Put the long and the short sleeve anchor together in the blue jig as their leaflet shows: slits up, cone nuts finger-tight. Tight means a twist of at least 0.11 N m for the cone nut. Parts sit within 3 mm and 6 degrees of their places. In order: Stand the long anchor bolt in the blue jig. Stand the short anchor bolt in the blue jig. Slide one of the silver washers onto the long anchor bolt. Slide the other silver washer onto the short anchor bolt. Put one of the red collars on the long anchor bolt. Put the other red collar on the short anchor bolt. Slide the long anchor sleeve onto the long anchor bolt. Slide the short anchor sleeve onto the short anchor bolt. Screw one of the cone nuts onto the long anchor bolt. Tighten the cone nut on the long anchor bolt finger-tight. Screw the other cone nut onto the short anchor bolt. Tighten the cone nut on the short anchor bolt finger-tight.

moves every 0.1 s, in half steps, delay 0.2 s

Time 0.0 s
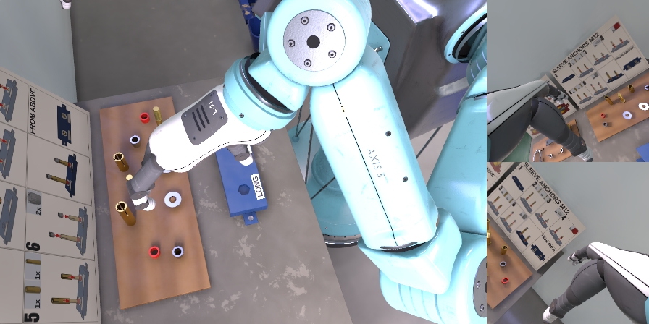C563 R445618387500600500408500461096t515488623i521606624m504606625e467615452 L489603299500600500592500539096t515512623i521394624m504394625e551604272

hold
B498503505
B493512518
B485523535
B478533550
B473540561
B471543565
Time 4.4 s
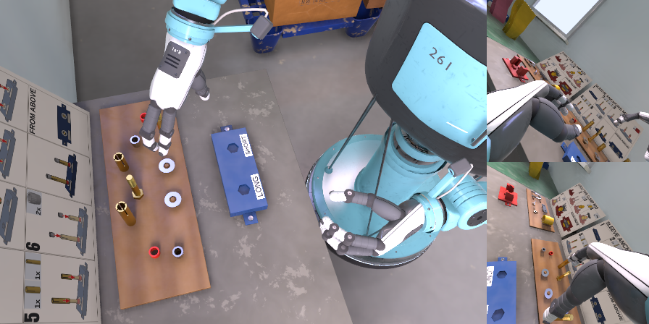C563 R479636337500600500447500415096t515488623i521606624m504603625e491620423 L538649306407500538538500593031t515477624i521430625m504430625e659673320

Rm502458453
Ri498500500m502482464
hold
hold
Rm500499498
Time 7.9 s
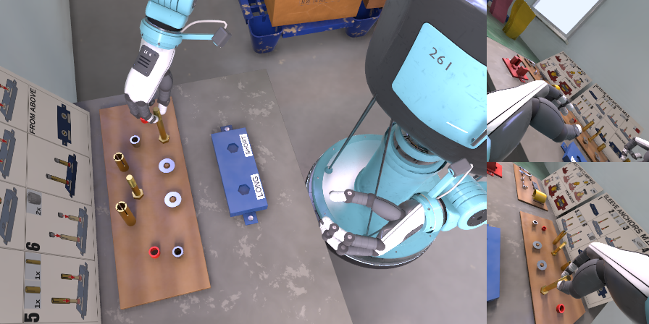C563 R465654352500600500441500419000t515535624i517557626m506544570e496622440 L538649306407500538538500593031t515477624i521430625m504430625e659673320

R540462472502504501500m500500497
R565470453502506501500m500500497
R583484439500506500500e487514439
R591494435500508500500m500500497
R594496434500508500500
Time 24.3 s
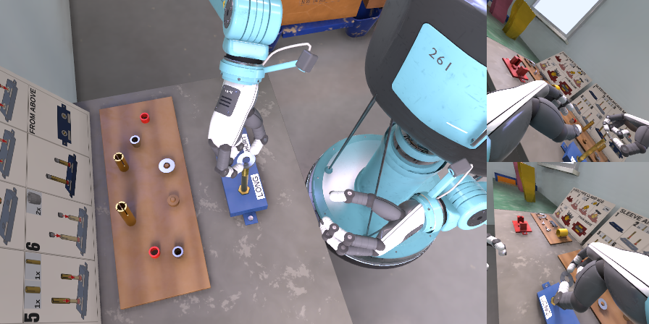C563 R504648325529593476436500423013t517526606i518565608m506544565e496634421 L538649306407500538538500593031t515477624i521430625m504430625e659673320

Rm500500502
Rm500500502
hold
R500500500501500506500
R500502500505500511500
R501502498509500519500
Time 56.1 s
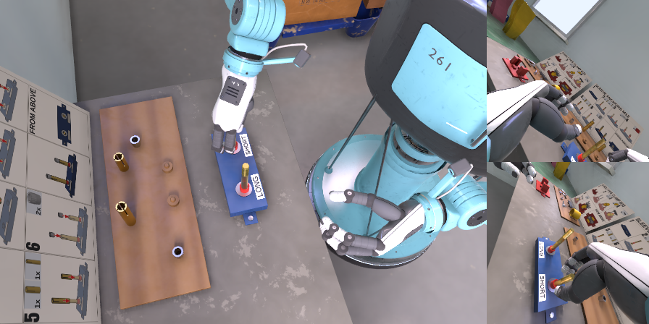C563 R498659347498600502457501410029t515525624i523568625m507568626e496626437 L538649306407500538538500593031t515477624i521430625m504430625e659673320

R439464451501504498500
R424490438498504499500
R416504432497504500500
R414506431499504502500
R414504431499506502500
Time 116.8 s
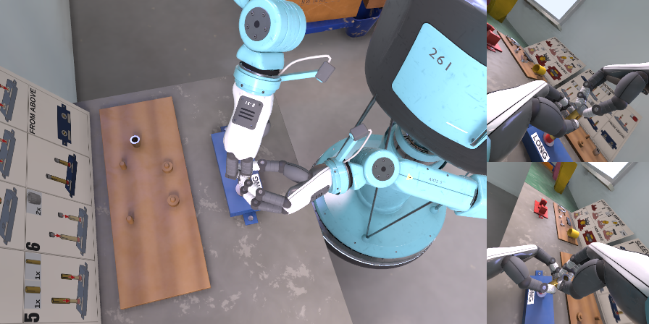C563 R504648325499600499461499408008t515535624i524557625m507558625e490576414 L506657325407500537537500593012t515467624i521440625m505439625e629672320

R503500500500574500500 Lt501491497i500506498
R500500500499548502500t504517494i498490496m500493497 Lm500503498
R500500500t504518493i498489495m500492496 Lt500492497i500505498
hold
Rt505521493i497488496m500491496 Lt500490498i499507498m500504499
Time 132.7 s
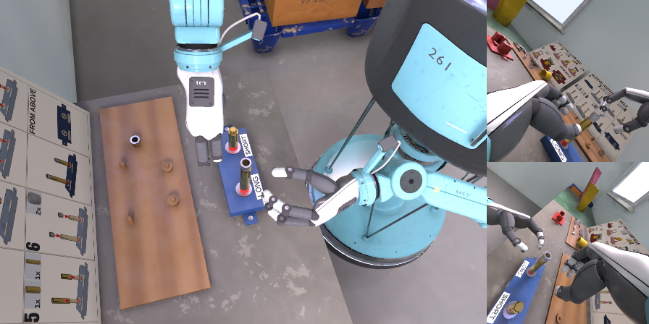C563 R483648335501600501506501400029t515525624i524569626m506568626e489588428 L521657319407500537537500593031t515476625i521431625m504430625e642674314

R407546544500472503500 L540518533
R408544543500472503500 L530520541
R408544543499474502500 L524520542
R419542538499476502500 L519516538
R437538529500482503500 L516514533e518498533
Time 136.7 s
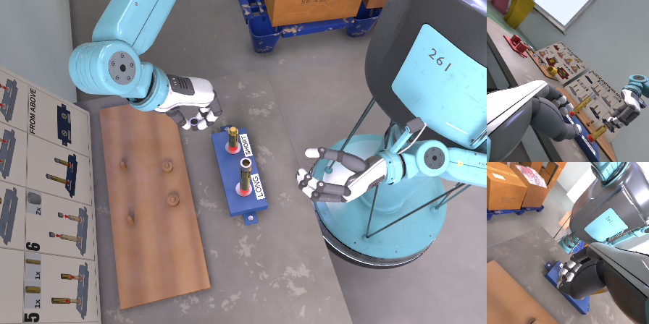C563 R484652348500600500588500547010t515534624i524560626m506558625e489596397 L532664333407500537537500593031t515476625i521430625m504430625e657674331

R557476496501420498500e515448469
R551480497503426500500e515454472
R536492498500446500500e512464479
R521506498500468500500e507484490
R510514500e503498492
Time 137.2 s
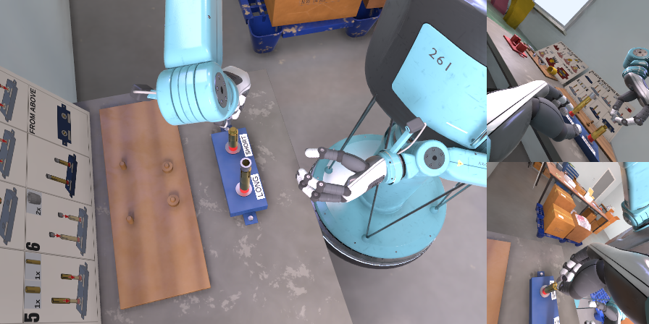C563 R498647347500600500536500593010t515534624i524560626m506558625e492584390 L533664333407500537537500593031t515476625i521430625m504430625e657673331

R503516500
R500510500
R500504500500500500500i498494498m500498500
hold
hold
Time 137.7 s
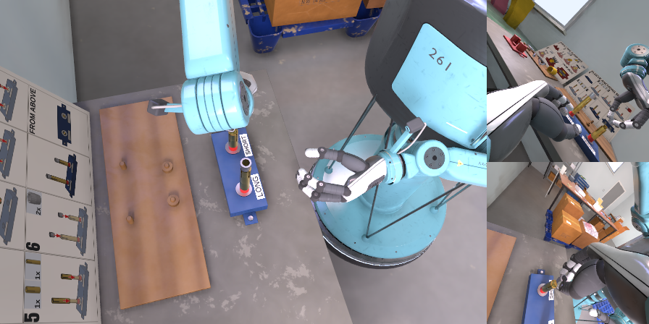C563 R499649347500600500533500594010t515534624i524560626m506558625e493584389 L532664333407500537537500593031t515476625i521430625m504430625e657673331

R498508499504500501500
R500516497508500503500
R500518497
R500514500503502502500
R499508502502516501500
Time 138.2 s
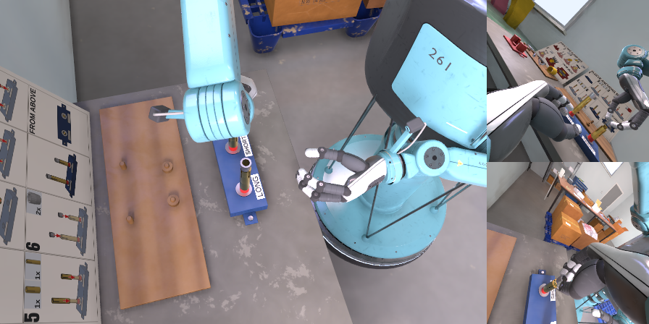C563 R499652346498600504533497594010t515534624i523560626m506558625e493586386 L532664333407500537537500593031t515476625i521430625m504430625e657673332

R500502500500532500500
R498502499500556500500
R498502499500578500500e489508529
R497502500499596502500
R497502500499610502500e481502568
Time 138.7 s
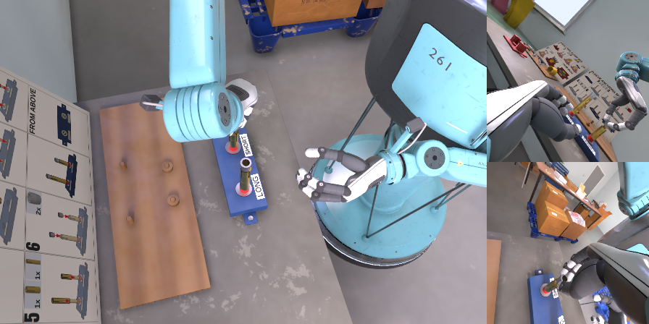C563 R499653346500600505573497568010t515534624i523560626m506558625e492588390 L532664333407500537537500593031t515476625i521430625m504430625e657673331

R499502502500616500500
R499500502500616500500e486498596
R499500502500616500500 L500500500
R499502502499618502500e500492613
R499502502499618502500
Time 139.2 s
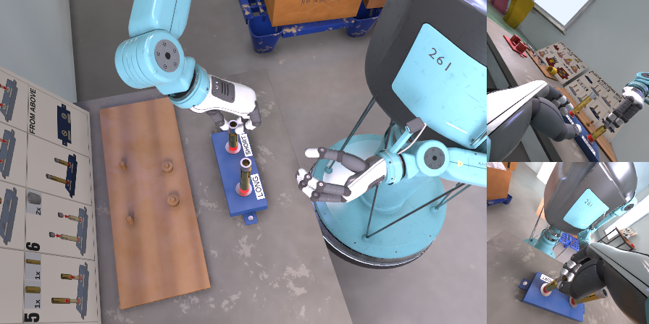C563 R498653347502600504598499481010t515534624i523560626m506558625e488588412 L533664333407500538538500593031t515476625i521430625m504430625e657673332

R499500502497614500500
R500500503497602500500
R500500503497588500500
R502502501500580500500
R503502500500574500500e512488531
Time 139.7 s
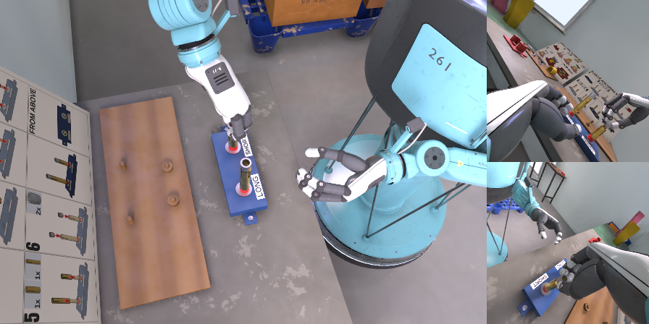C563 R498653347503600501539500408010t515534624i523560625m506558625e491586436 L533664333407500538538500593031t515476625i521431625m504430625e657673331

R504500501498568499500e507508527
R502500501498566499500e500526520
R500502500500572500500e497534508 Le500500500
R500502500502580501500e491540491
R500500500499588502500e486534468
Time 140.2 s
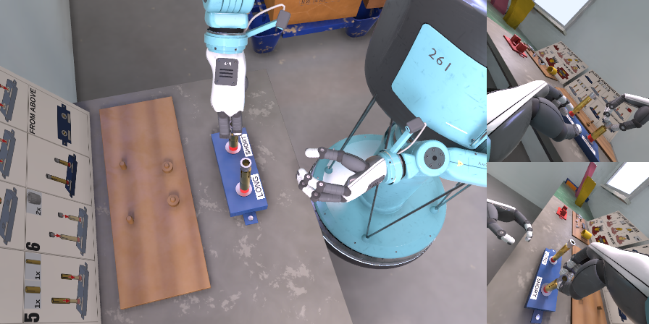C563 R499653347503600499476500403010t515534624i523560625m506558625e493589442 L533664333407500537537500593031t515476625i521430625m504430625e657674331

R500502500499600502500
R500502497499610502500
R500502497502616501500e476488372
R501502498502618501500t503508498i499493498e488482359
R503502500503618502500e501476361
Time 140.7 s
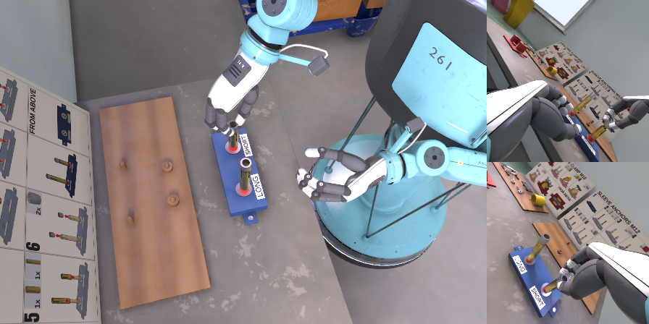C563 R498653347500600497404499471010t515534624i523560625m506558625e488592423 L533664333407500537537500593031t515476625i521430625m504430625e657673332

R504502498504616501500e518452368
R501502498504616501500e532432383
R500500500503614502500e537440403
R500500500503588502500e529462435
R501500498503554500500e520478462
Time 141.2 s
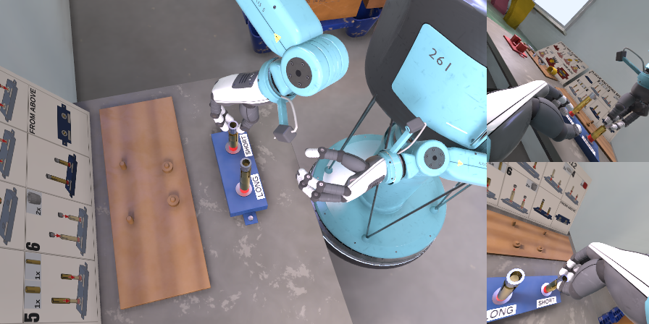C563 R499653347496600499426498567010t515534624i524559626m506558625e493580392 L533664333407500537537500593031t515476625i521430625m504430625e657673332

R506502499502532497500e526460467 Le499498502
R504502501501526498500e560410450
R498500499500528500500e564414452
R496500499499530502500e551446463
R497500500500530500500e539468469
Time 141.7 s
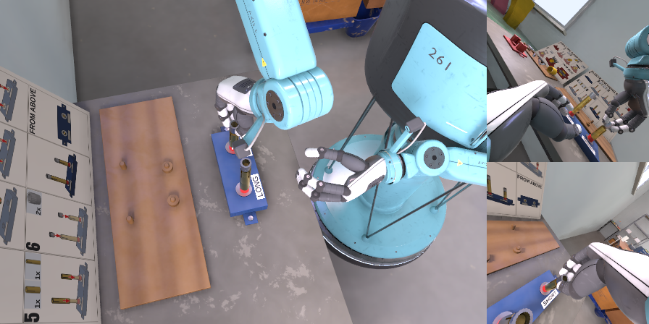C563 R499653347497600501447497585010t515534624i524559626m506558625e504565381 L533664333407499537537500593031t515476625i521430625m504430625e657673332

R498500499500522500500
Re513492489
hold
hold
Ri499494498
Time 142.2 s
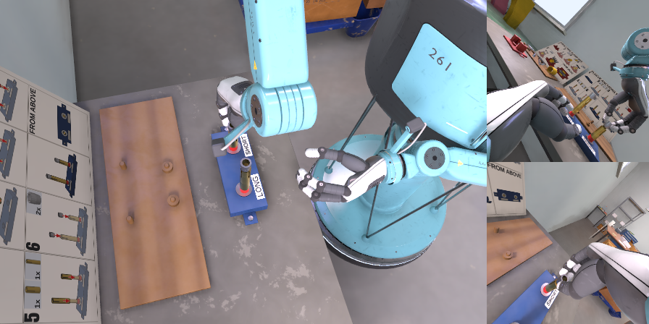C563 R499653347497600502461497592010t515534624i524559626m506558625e510560376 L533664333407500537537500593031t515476625i521430625m504430625e657673332

R500500500t501504499i500497499m500499500
R500500500500498500500t500499500i500501500m500501500
R500500500500490500500e491504509
R500502500501476498500t500498500i499502500m500502500e480512518
R499504502502452497500t500498500i500502500m500502500e464524533
R500504500501428496500t500497500i500503500m500504500e450534553
R500504500501406496500t500496500i500505500m500506500e445540567
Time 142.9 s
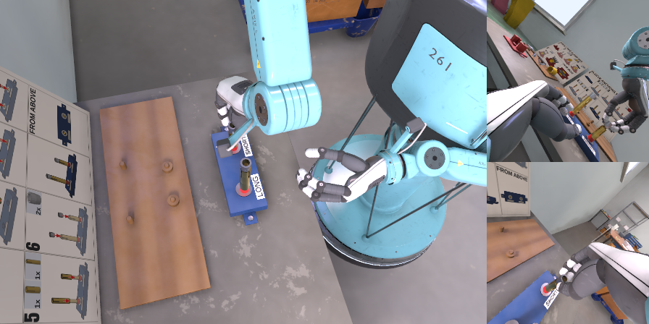C563 R499653347498600502449497586014t515532624i524561626m506560626e505562380 L533664333407500537537500593031t515476625i521431625m504430625e657673332

R500502500501394496500i500504500e447544578
R500502500500390497500i500502500e452544591 Le499500494
R499502502498390499500e464536599
R499500502498390499500e471536617
R502500501500390497500e478546631
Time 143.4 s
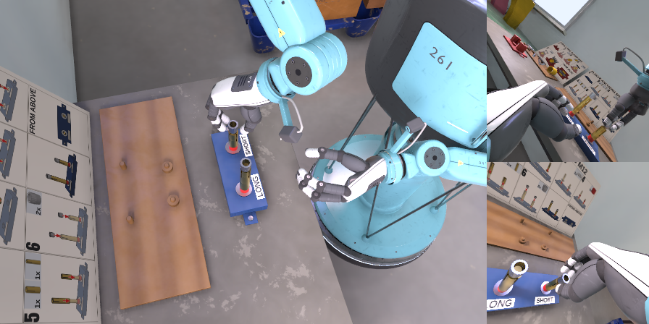C563 R499654347500600502400500503024t515528624i524566626m506566626e493573402 L533664333407500538538500593031t515476625i521430625m504430625e657673331

R500502500500390497500e487560636
R497500500498390499500
R496498502498398499500
R499500502500406497500
R498502499500414497500
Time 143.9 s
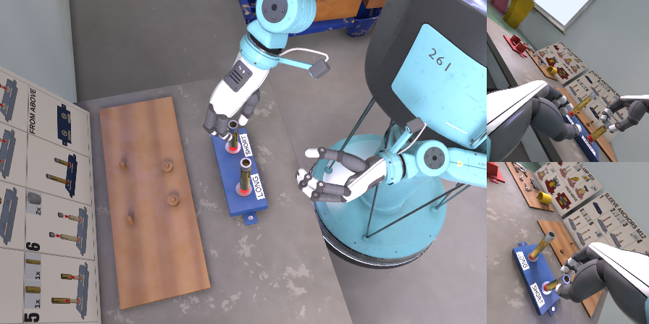C563 R499654347500600502436501424024t515528624i524566626m506566626e491584433 L532664333407500538538500593031t515476625i521430625m504430625e657673331

R497500498498422499500
R496498499498428499500
R496500499500428497500e498520499
R496500499501426498500e491536489
R498500499500424500500e487548481
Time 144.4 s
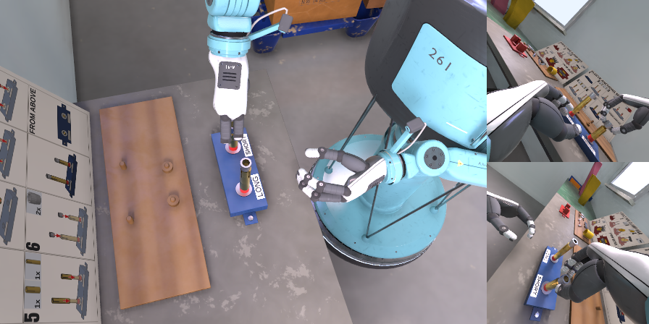C563 R498654347500600502504502400024t515528624i524566626m506566626e492587439 L533664333407500537537500593031t515476625i521430625m504430625e657673331

R501500498498416499500
R500502500500402497500
R500498497501390498500
R501500498500388500500
R502502497500388500500e492504398
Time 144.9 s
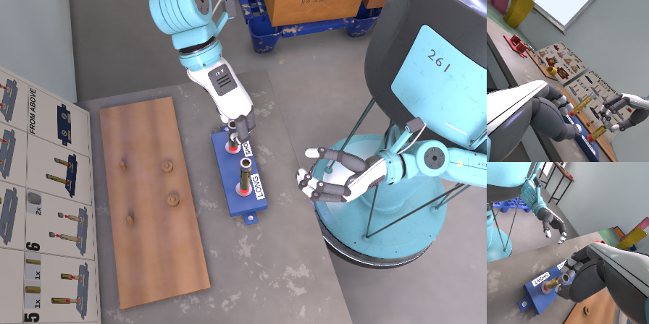C563 R498654347500600502574501433024t515528624i524566626m506566626e488595427 L532664333407500537537500593031t515476625i521430625m504430625e657674331

R501502498501388498500
R501500498503388500500e507488394
R500502500502388501500
R498500499500388503500e515488417
R498500499500388503500e517482428
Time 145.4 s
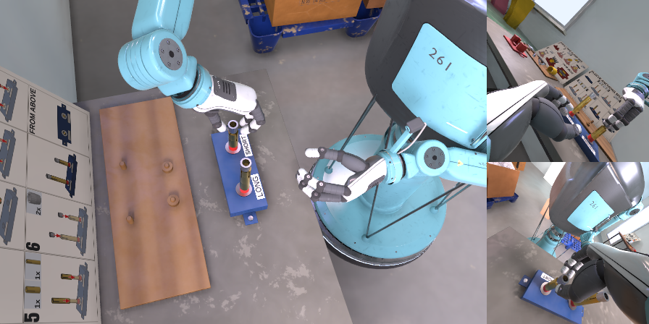C563 R499654347501600501593499538024t515528624i524566626m506566626e488595401 L532664333407500537537500593031t515476625i521430625m504430625e657673332

R498498499500398503500e517468441
R500500500503416502500e517462458
R500500500502442501500e513468475
hold
R497500500499494502500
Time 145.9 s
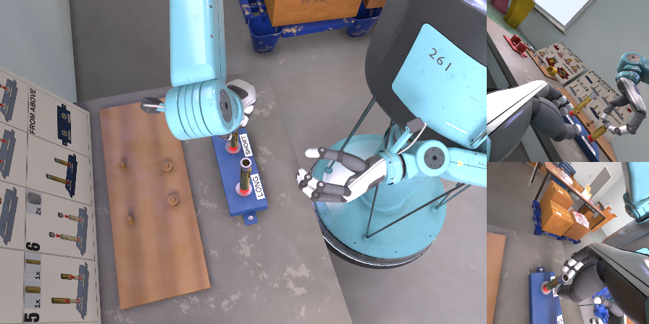C563 R499654346500600501539498592024t515528624i524566626m506566626e492589388 L533664333407500537537500593031t515476625i521430625m504430625e657673331

hold
R500500500502500501500
hold
hold
Rt500505501i500494500m500494500
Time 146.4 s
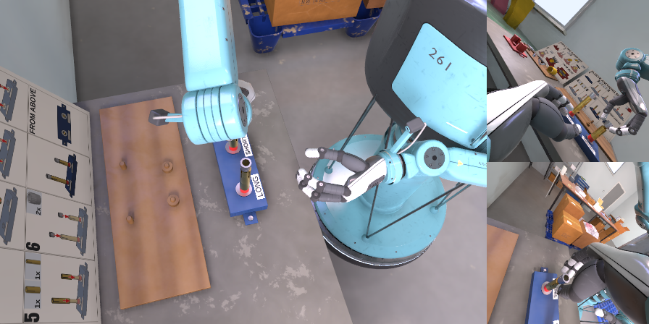C563 R498654346500600502533498595024t515528624i524566626m506566626e493588387 L533664333407500537537500593031t515476625i521430625m504430625e657673331

hold
R500500500500502500500t500505500i500493500m500494500
Rt500506499i500494499m500494499
R500500500500504500500i500496499m500498499
R500500500500506500500t501509497i499496498m500497498
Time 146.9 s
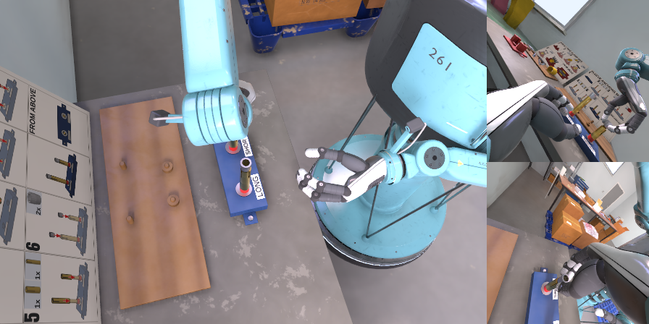C563 R498654347500600502534498594012t515533625i524560626m506560626e492588388 L533664333407500537537500593031t515476625i521430625m504430625e657673331

R500500500498514499500
R500500500498528499500i499496499m500496499
R499500502500550500500t501507498e494502515
R499500502500572500500
R499500502499594502500
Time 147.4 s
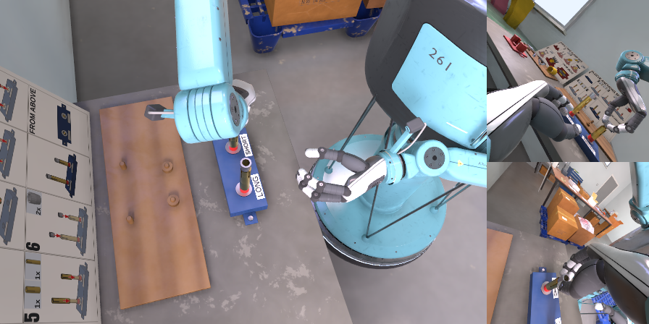C563 R498654346500600501548499588010t515535624i524559626m507559625e492589390 L533664333407500537537500593031t515476625i521431625m504430625e657673331

R499500502500610500500e483506569
R499500502498618499500t501509498i499495498m500496498
R499500502498620499500e488496602
R498500503498622499500t502511497i499495498m499495498
R499500504498622499500e505490617
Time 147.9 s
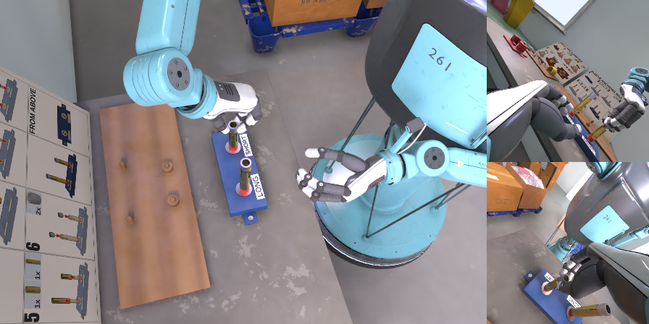C563 R498654347500600501599500513010t515534624i524558625m507559625e488590409 L533664333407500538538500593031t515476625i521430625m504430625e657673331

R500500503497620500500
R502498501499616502500m500495498
R502498501498600499500
R502500501497580500500e517482552
R503500502497570500500
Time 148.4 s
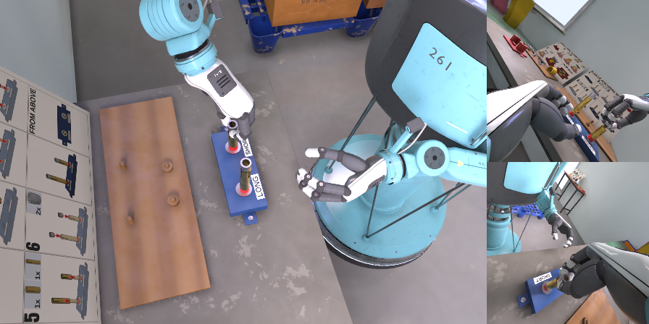C563 R498654347500600501558500418009t515535624i524558625m506559625e491588435 L533664333407500538538500593031t515476625i521430625m504430625e657673331

R504498501498568499500e512492528
R504500501498566499500e504514522
R503500500500566500500e501528516 Le501504496
R503498500500568500500e498534503
R501500498500580500500
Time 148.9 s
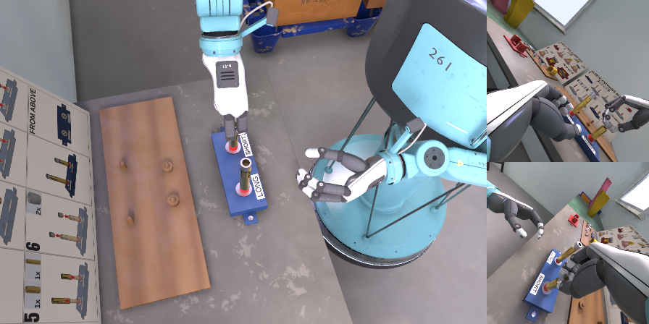C563 R499655348500600499498499400009t515535624i524558625m506559625e493588442 L532664333407500537537500593031t515476625i521430625m504430625e657673331

R500500497500590500500
R500498497499600502500
R501500498499612502500
R502500497500620500500
R501500496500622500500e490496363
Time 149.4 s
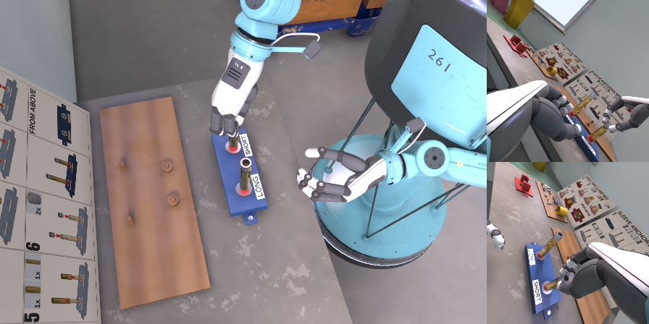C563 R499654347499600500426499432009t515535624i524558625m506559625e489590428 L532664333407500537537500593031t515476625i521430625m504430625e657674331

R500500497502620501500e505482366
R501500498502620501500e521450375
R501500498502622501500e532442386
R501500498503622500500e537444406
R503500500504608498500e550428420 Le501500498
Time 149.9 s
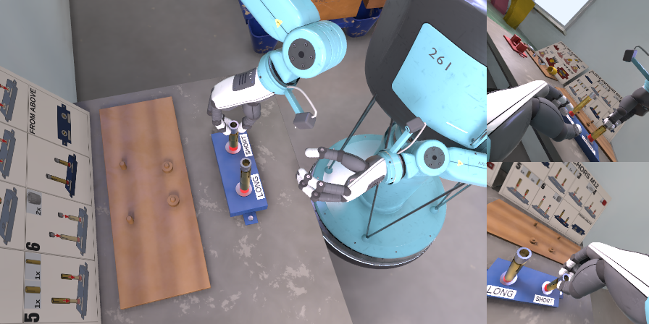C563 R499655347499600499406499535009t515535624i524558625m506559625e491583395 L532664333407500537537500593031t515476625i521430625m504430625e657673331

R501500498503582500500e572396423
R498498499500560500500e580400432
R496498499499538502500e557440457
hold
Rt501508498m500496498
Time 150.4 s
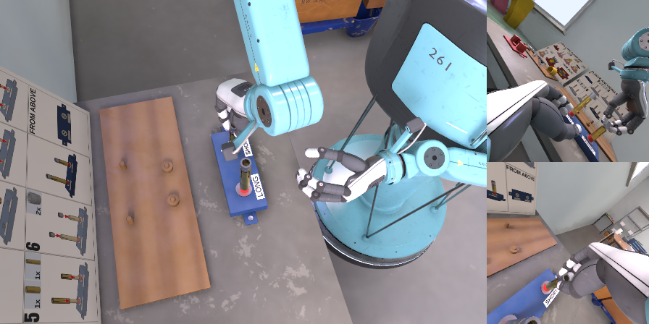C563 R499654347499600501458498591009t515535624i524558625m506559625e507563378 L533664333407500537537500593031t515476625i521430625m504430625e657673331

Rt501507498i499496499
Rt501506498m500497498
Rt501503499i499498499m500499499
Rt500501500i500500499m500500501
R500498500500492500500t500499500i500501500m500501500
R500498500500482500500t500499500i500502500m500502500e487506515
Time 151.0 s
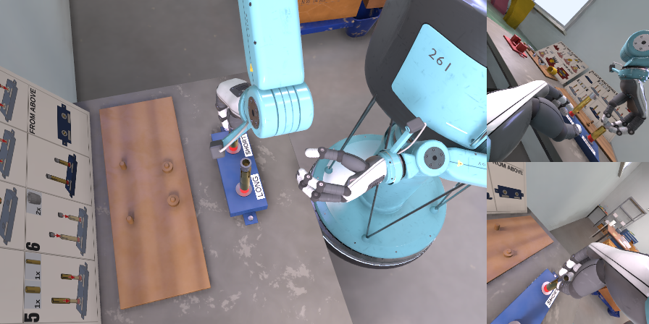C563 R499655347499600501461498592010t515534624i524559625m506559625e507562378 L532664333407500537537500593031t515476625i521430625m504430625e657673331

R502500501498460499500t500498500i500502500m500502500e469522530
R500500503500434497500t500496500i500504500m500504500e460526545
R502498501498412499500t500495500i500505500m500505500e459524557
R500498500498398499500e457530570
R500500500500392500500e455536583
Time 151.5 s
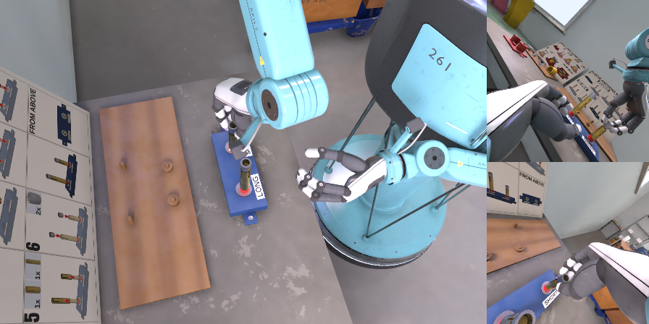C563 R499654347500600501430499571018t515531625i524563625m506563625e500567387 L532664333407500538538500593031t515476625i521431625m504430625e657673331

R499500502500390500500e457546597
R500500500498390499500i499500500
R499500502498390499500e478544624
R500500500500388500500e486558637
R498500503499390502500
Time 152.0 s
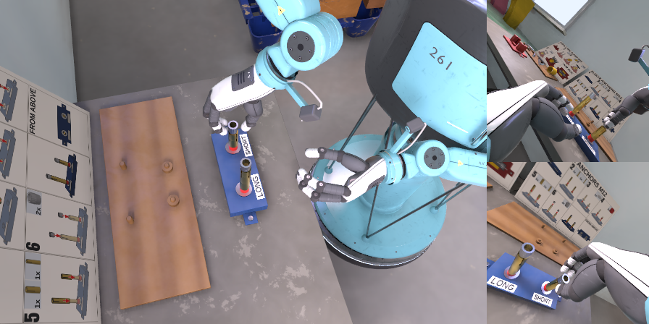C563 R499654347501600500402501479024t515528624i524566625m506566625e490577413 L533664333407500538538500593031t515476625i521430625m504430625e657673332

R498500503497396500500
R499500502498404499500
R498500499500412497500e517502549
R497502498500420497500
R497500498498428499500e505500511
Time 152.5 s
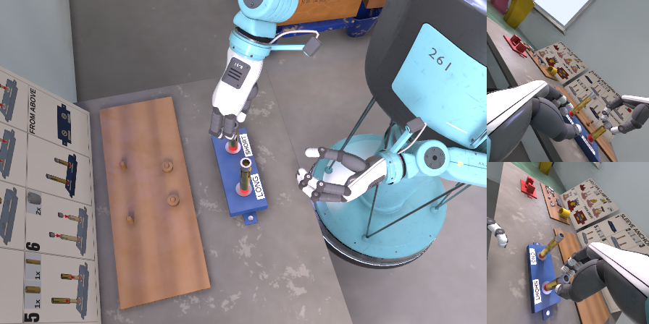C563 R499654348500600501460501408024t515528624i523566625m506566625e493585439 L533664333407500538538500593031t515476625i521430625m504430625e657673331

R496500499500432500500e496520502
R496498499500430500500e493540495
R497500500500426500500e489544485
R500500500500422500500e485544472
R500500497500410500500
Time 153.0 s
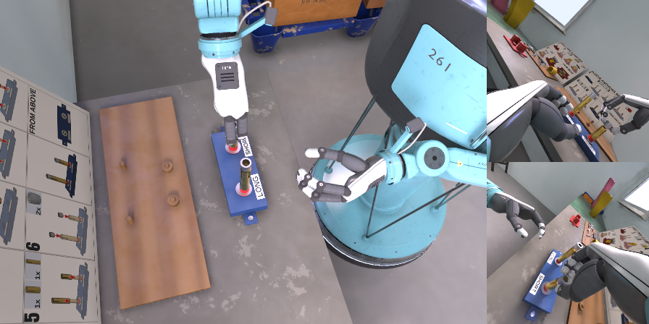C563 R498654347500600501531501405024t515528624i523566625m506566625e492591439 L532664333407500537537500593031t515476625i521430625m504430625e657673331

R500502497500396500500
R500500497498388499500
R501500498500388500500
R501500498502388501500e494500395
R501500498502388501500e502488394
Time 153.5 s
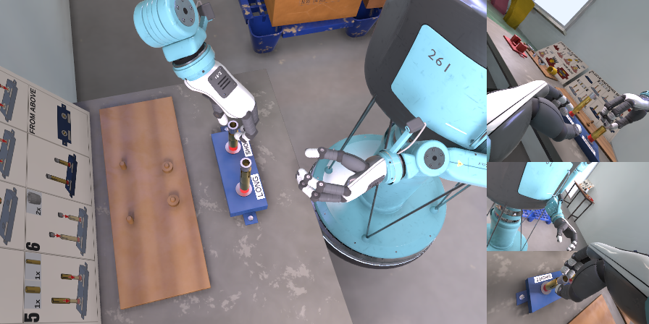C563 R498654347500600500591500459024t515528624i523566625m506566625e487597420 L533664333407500537537500593031t515476625i521430625m504430625e657674331

R501500498500388503500
R500502500500388503500e513488413
R498502499502388504500
R498500499502392504500e518472434
R500500500502406504500
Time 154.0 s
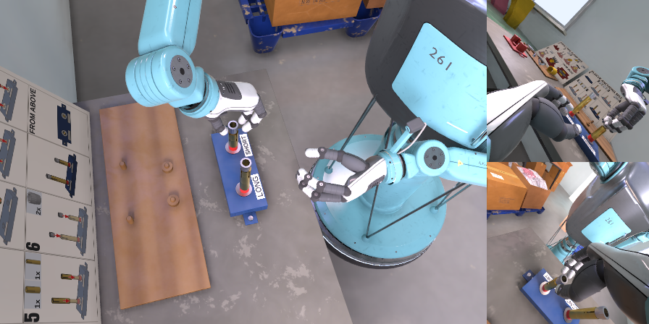C563 R499654347501600499583499556024t515528624i523566625m506566625e489595396 L532664333407500537537500593031t515476625i521430625m504430625e657673332

R497498500500426503500e513468468
R497500500500458503500
hold
hold
hold
